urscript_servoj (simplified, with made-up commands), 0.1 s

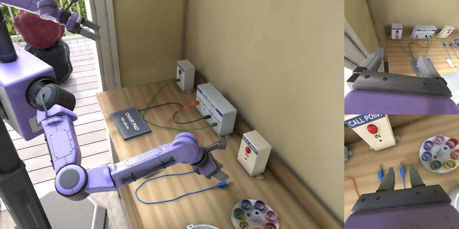R joints 130 128 68 97 45 72 -16, 349 -747 89, 57 -36 -74, -53 -85 0, 40. L joints 154 51 59 134 78 40 43, 447 30 341, 64 -58 -50, -67 -74 0, 94. Torso joints 724. Camera -265 -1040 852, 60 51 -62, 66 -75 2
right: servoj([2.2663, 2.2378, 1.1829, 1.6975, 0.7867, 1.2505, -0.2776])
right: rq_move(147)
left: servoj([2.6890, 0.8902, 1.0319, 2.3306, 1.3596, 0.6945, 0.7464])
left: rq_move(0)
set_torso([0.724])

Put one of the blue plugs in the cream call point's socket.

right: servoj([2.2772, 2.2379, 1.1561, 1.6890, 0.7843, 1.2288, -0.2679])
